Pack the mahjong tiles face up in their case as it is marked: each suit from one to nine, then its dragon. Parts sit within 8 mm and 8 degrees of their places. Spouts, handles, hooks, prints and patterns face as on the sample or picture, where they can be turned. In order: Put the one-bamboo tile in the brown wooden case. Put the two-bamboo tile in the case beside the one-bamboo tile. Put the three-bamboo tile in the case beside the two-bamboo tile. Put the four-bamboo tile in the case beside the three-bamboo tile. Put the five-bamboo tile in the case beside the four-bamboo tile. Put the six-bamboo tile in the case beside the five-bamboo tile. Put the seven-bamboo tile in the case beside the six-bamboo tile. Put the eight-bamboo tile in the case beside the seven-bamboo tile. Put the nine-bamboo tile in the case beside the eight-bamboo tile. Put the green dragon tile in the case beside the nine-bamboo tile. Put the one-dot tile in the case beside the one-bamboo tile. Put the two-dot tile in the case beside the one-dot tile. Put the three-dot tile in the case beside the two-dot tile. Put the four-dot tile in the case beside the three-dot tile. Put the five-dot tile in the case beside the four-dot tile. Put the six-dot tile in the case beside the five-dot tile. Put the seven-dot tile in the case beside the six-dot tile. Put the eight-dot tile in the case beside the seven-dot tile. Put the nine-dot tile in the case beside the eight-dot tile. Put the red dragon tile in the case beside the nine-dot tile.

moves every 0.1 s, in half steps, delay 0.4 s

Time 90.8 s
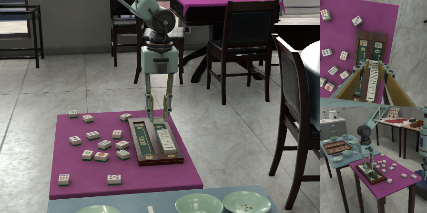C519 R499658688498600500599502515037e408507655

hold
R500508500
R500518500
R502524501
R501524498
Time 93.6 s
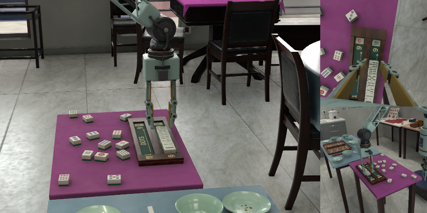C519 R500663688500600500599500512055e409510656

R404500555501544503500
R403498556501544503500
R403498554501544503500
R403498556501544503500
R403500556500544504500
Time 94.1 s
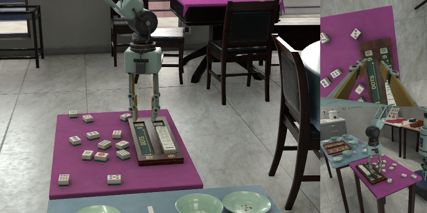C519 R483660698501600500598499480055e400497663

R403500556500544504500
R402500555500544504500
R404500555501544503500
R406500556502544504500
R404500555502544504500
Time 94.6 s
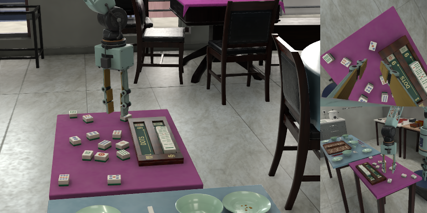C519 R457659713502600500581498442055e387486674

R407502554500544504500
R411506552500542504500
R430516542501536503500
R451520527501530503500
R475518515502518504500
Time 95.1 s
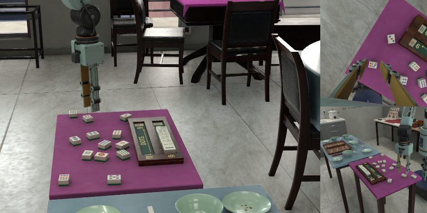C519 R431660727502600500551499414055e374479686

R490512506
R500506500501502503500
hold
hold
hold
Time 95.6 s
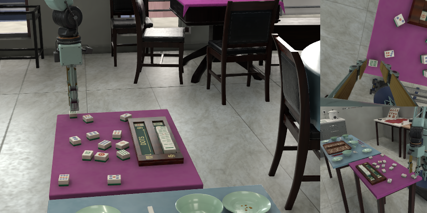C519 R414663737501600499523499403055e366479695

R500510500
R500520500
R500526500
R500520500500500500460
R500514500500500500460
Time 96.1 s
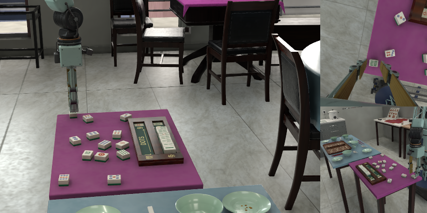C519 R414664737500600500522500402055e367480695

R500506500501500498460
R500502500501500498460
R500500500500500500490
R500500500500500500490
R500500500500500500490
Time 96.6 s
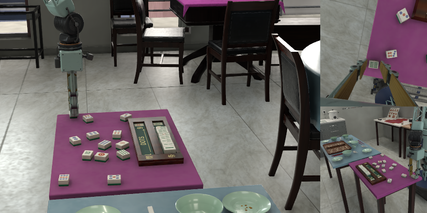C519 R414669737500600499522499402047e369483697

hold
hold
hold
R500500500
hold
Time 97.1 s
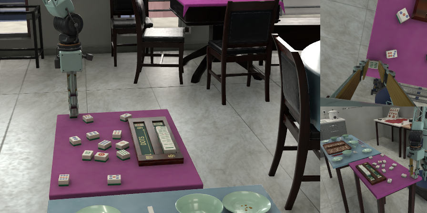C519 R414669737500600500522500402037e369483697

hold
R500488500
R500474500
R504460498500496500500
R510454494500492500500
R527456486499482502500
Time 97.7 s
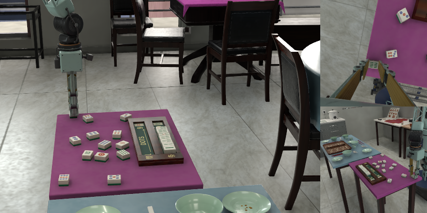C519 R414669737500600500522500402037e369483697

R546468478499472502500
R565486469501464503500
R578496463500462500500
R582500460501462498500
R582502460501462498500
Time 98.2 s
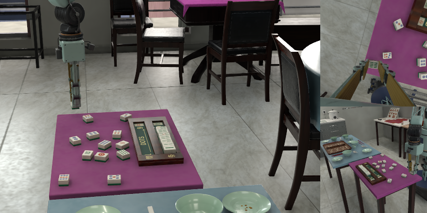C519 R418658735501600500531500405037e367477693

R583500459499462497500
R583500459499462497500
R582500460500462496500
R583502459500462496500
R582500460499462497500
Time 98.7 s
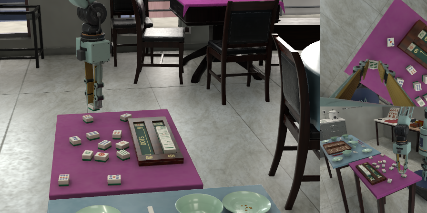C519 R439657725498600500563501422037e377481683

R582500460499462497500
R582500460499462497500
R583500459500462496500
R583502459500462496500
R582502460500462496500
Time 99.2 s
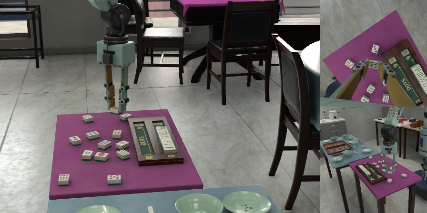C519 R461657714498600500586501449037e388488675

R582500460499462497500
R581502462499462497500
R573502464501462498500
R561504471502466497500
R542506481500476496500
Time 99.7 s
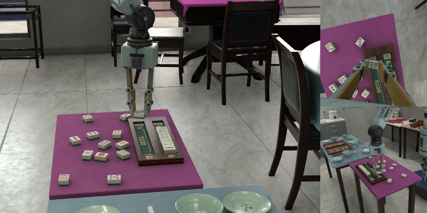C519 R483657703499600500599501484037e399498666

R522508490500486496500
R507508497
R501504498499498497500
hold
hold
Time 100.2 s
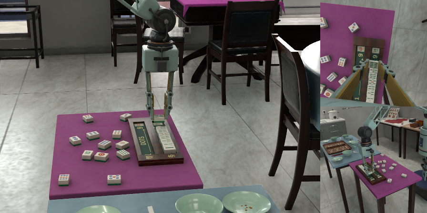C519 R499658695498600500599501513037e407509660

R500510500
R500518500
R500524500
R501522498
R502518497
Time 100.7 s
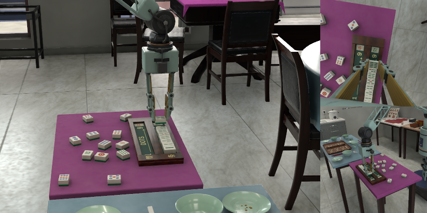C519 R499659695500600500599500515037e407509660

R500516496
R500510496
R499506497
hold
R500500500
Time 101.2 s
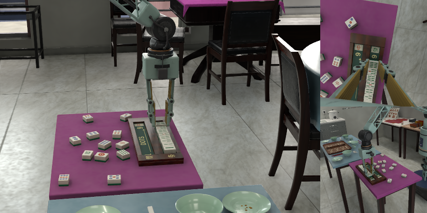C519 R500665695500600500599500515037e409513660

hold
hold
R500500500500500500517
hold
hold
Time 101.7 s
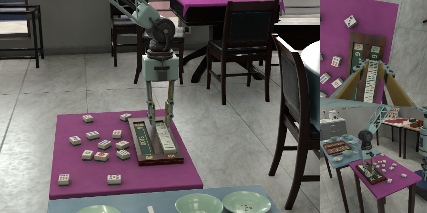C519 R500666694500600500599500515037e409514660

hold
hold
hold
hold
R500492500
R498484499
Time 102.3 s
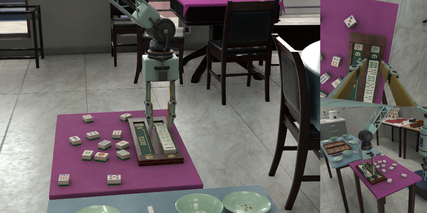C519 R500666694500600500599500515055e409514660

R495474492500506500500
R490472482500514500500
R479478462500528500500
R468488441500540500500
R457494423499546502500
R449496414501548503500
R448498411501548503500
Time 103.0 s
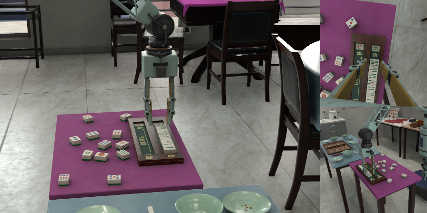C519 R499661692500600500600500510055e407509658

R448500408499548502500
R448500408498548503500
R448500408498548503500
R450502412498548503500
R451504417498548503500
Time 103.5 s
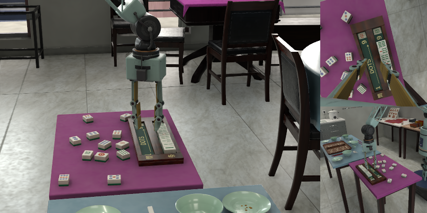C519 R487660672501600501595499469055e404494647

R463512434498542503500
R474520454498532503500
R487520476498518503500
R496512491498508503500
R501504498
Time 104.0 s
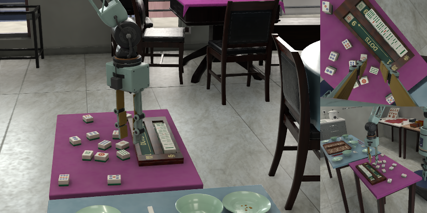C519 R473660649502600501571499430055e400483633

hold
hold
hold
R499512502
R497522501
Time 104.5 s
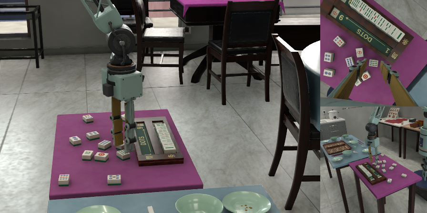C519 R470664642500600501558500419055e402483629

R500526500
R500518500500500500460
R500512500500500500460
R500508500500500500460
hold
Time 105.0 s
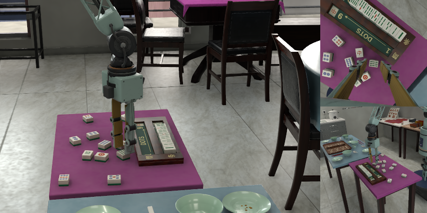C519 R470666642500600500559500419055e403485630

R500500500500500500460
R500500500500500500490
R500500500500500500490
R500500500500500500490
hold
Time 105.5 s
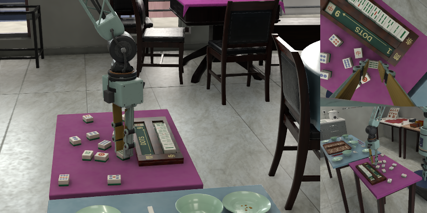C519 R470669642500600500559500419038e404487630

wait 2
R500488500
R500474500
R502458504500496500500
R506454513500490500500
R515456533500478500500
R525468555500468500500
R537486578499460502500
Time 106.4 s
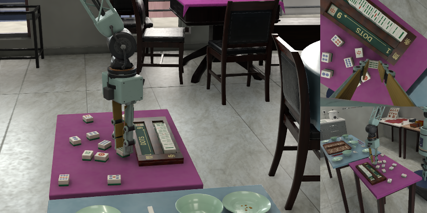C519 R470665642500600500559500419037e403485630

R543496591500456500500
R548502599501454498500
R548500599502454497500
R547502600502454497500
R549502601502452497500
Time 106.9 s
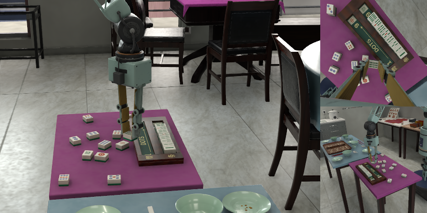C519 R476657656499600500579501438037e400483636

R548502599502454497500
R546502598504454498500
R543502588504456498500
R538504574504460498500
R526508550505470496500
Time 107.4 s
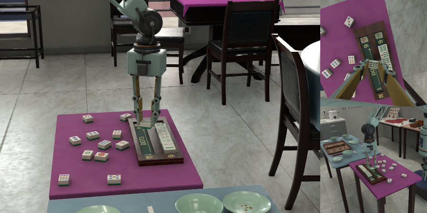C519 R489657682499600499597501477037e403496652

R514510527503482495500
R504506509502492497500
R502502501
hold
hold
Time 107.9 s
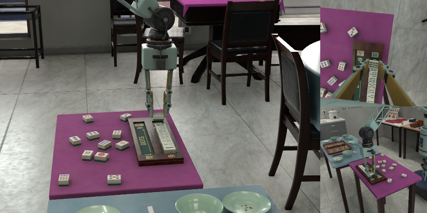C519 R498658702499600499599501512037e406511663

hold
R500510500
R500518500
R500524500
R499522497
R500520496
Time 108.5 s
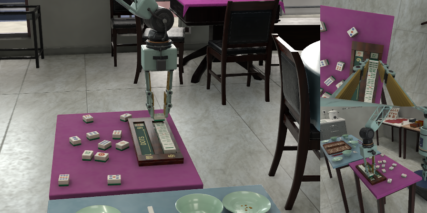C519 R498659702500600500599500514037e406511664

R500518496
R501510498
R500506500
hold
R500500500
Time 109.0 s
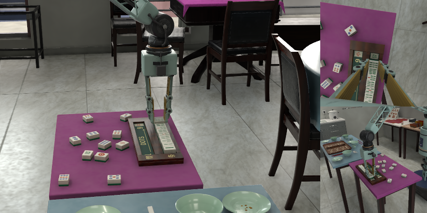C519 R498664702500600500599500514037e407514664

hold
hold
R500500500500500500517
hold
hold
hold
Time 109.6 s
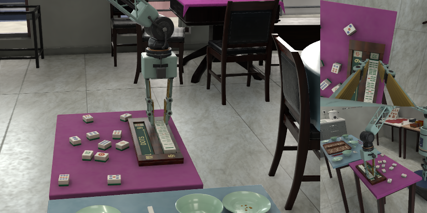C519 R498666701500600500599500514037e408515664

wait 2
R500496500
R500488500
R498480496500504500500
R492474490500512500500
R478476478500526500500
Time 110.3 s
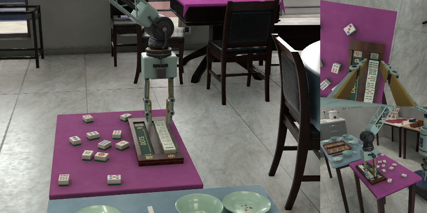C519 R498666701500600500599500514055e408515664

R462482459500542500500
R444490441502554501500
R433496429501560503500
R429498425499562502500
R427500424498562503500
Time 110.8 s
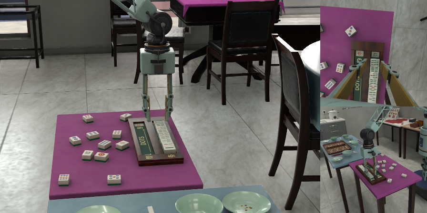C519 R496661699500600500600500504055e406509663

R425498423500562504500
R427498424500562504500
R427500424498562503500
R428500422497562505500
R425500423499560506500
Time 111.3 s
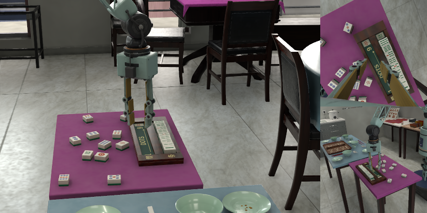C519 R479660681502600501587499452055e400491653

R428500422500562504500
R429502425498562503500
R430502426498562503500
R440510436497556505500
R455516450497546505500
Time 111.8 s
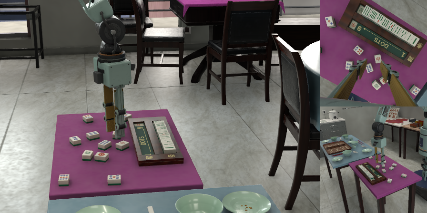C519 R459660660502600501546500411055e394477642

R473522472498532503500
R487516487498518503500
R498508496
hold
R500500500
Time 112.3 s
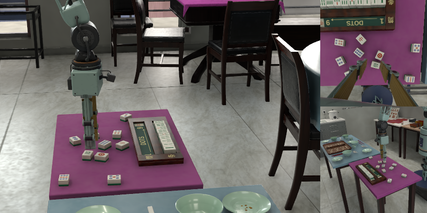C519 R443661642501600501495501400055e392470631

hold
hold
R500510500
R500522500
R502526501
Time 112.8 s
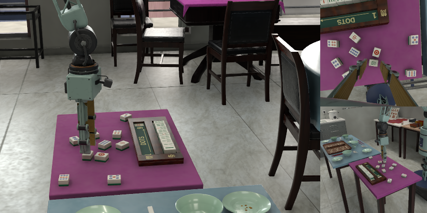C519 R441664641500600500487500401055e393471631

R500520500500500500460
R500512500500500500460
R500506500500500500460
R500502500501500498460
R498500499501500498460
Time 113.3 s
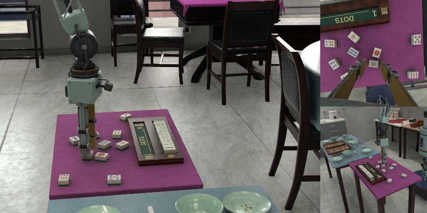C519 R441667641500600500487500401055e395474632

R498500499500500500500
hold
hold
R502488501
R502474501
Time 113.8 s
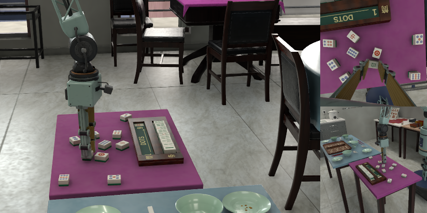C519 R441669641500600500487500401037e396475632

R502460504500496500500
R508454510500488500500
R523458528499472502500
R538468546499458502500
R554486565499446502500
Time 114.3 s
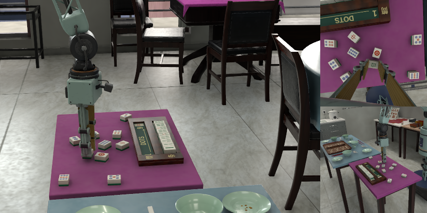C519 R441666641500600500487500401037e394473631

R563496577500442500500
R569502583501440498500
R569502583502440497500
R569500583505440496500
R569502583504440498500
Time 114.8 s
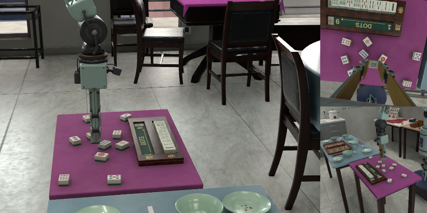C519 R448657650499600499517499401037e391471636

R570502586504440498500
R570502586502442497500
R569500583503442495500
R569502583505440496500
R569502583505440496500
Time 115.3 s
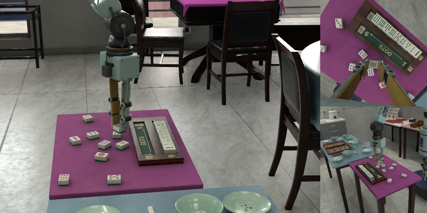C519 R467657672498600499567500426037e396482649

R569504583505440496500
R563502575503442495500
R554504562503448495500
R535508542502462497500
R521510524502478497500
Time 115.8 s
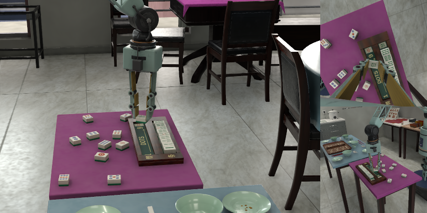C519 R485657695498600499596502473037e402499661

R509510508504490498500
hold
R501502498501500498500
hold
hold
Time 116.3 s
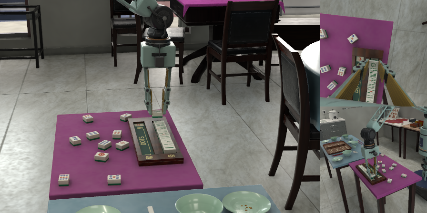C519 R497658709499600499599501513037e405513668

hold
R500510500
R500518500
R500524500
R500522500
